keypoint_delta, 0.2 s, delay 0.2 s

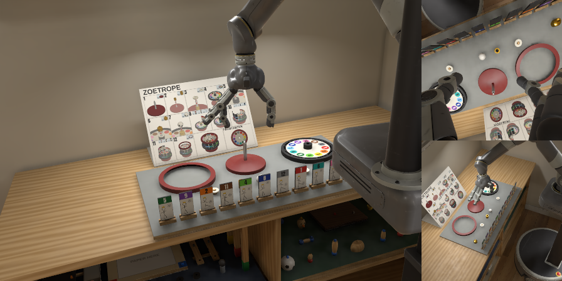R 82 432 1124, -2 100 -9, -99 -1 10, 111, tips 0 -72 176, 30 123 159, 0 62 178, -30 123 159. Base. Camera 1414, -3 40 92, 100 7 0

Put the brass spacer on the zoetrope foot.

R501544496456499474521496502t500513500i500502499m500481500r500502499 B500500500
